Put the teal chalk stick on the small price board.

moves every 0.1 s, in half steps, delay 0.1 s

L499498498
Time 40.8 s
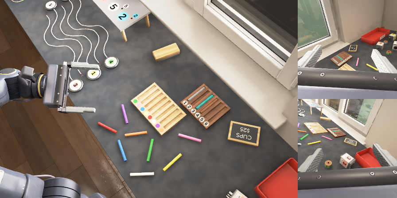C563 R530682238511518598594466495110e510598158 L447659339599514496493521403110e374604281

Le511494503
Le524484508
Le536478513
L507504501499498503460e540476513
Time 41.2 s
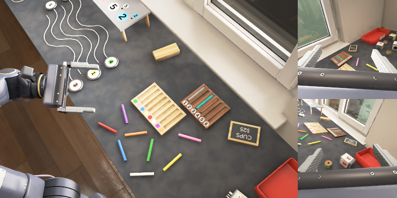C563 R530682238511518598594466496110e510598158 L447659339599514496493521403110e377602281

L529516503495490507460e548472509
L554530508491482514460
L578544511488478520460
L592554513487476523460
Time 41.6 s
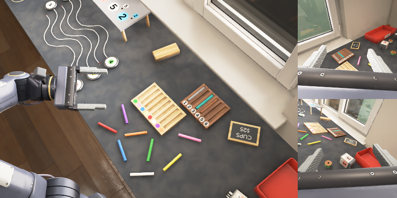C563 R530682238511518598594466495110e510598158 L455663341598521504500517401083e386597284

R499498498 L597560512485474524460
L598562514485472524500
L593560514487472523500
L593562514487472523500
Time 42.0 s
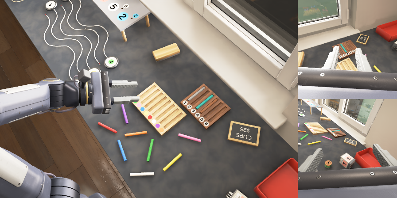C563 R530682238511518598594466495110e510598158 L475676344591537518516508402036e401592288

L595564513485472524500
L593566514485474524500
L592566517485472524500
L586566518487472523500
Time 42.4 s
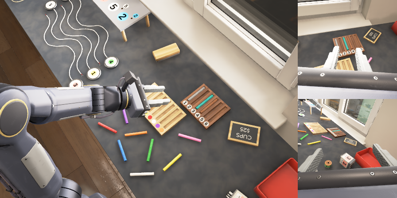C563 R530682238511518598594466495110e510598158 L495690347579555529534502406036e428590293

L584568517486474521500
L580570519486474521500
L574572520487472523500
L560566520489474522500e583544499
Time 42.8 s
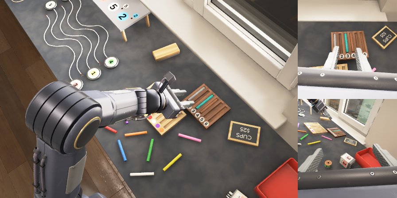C563 R530682237511518598594466495110e510598157 L512705351562570536551499414036e456596292

L541552517490480516500e553536511
L524536515492486511500e530526518
L509516509496492505500e514512513
Le505504504
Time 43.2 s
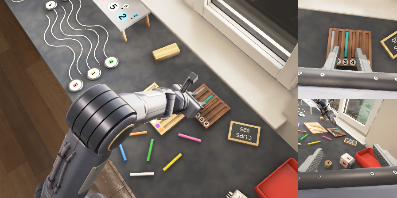C563 R530682238511518598594466495110e510598157 L519715354549578538562500421036e469603294

hold
L499498498
L503504501500500500477
L509516509
L518530518
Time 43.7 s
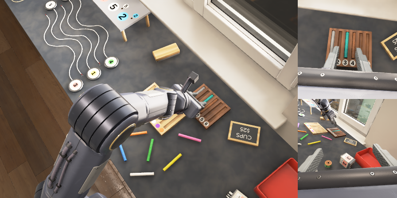C563 R530682237511518598594466495110e510598157 L520715354549578538562500422036e470604294

L525540523
L527544522
L521538518
L515530512
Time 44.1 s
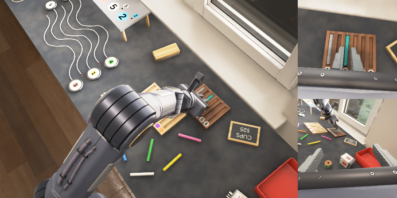C563 R530682238511518598594466495110e510598157 L525723359548579538562500422013e477612297

L507520505
L502512504
L498504501
hold
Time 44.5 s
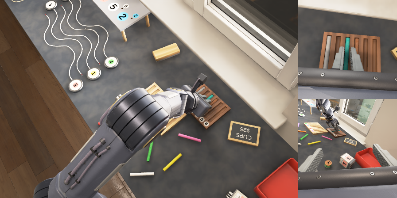C563 R530682237511518598594466495110e510598157 L527728361549578538562500422013e482617298

hold
L497502499500500500497
hold
hold
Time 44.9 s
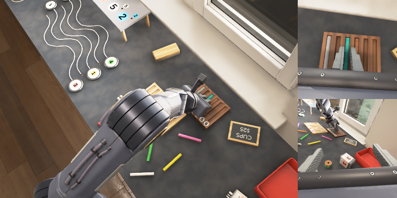C563 R530682237511518598594466495110e510598157 L527728361549578539562500422013e482617298

hold
L499502498500500500497
hold
hold
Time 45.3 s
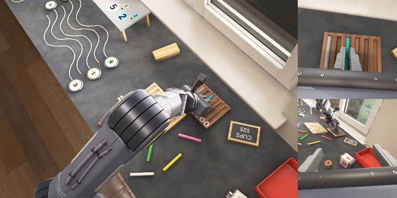C563 R530682237511518598594466495110e510598158 L527728361549578539562500422008e482617298

hold
L497498499
L497488499
L497474499
L499460498
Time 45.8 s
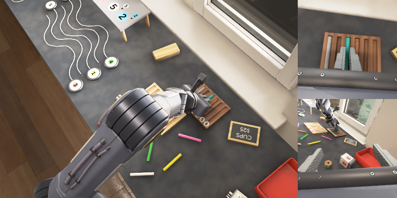C563 R530682238511518598594466495110e510598157 L527727361549578539562500422008e482616298

L499460498
L499474498
hold
hold
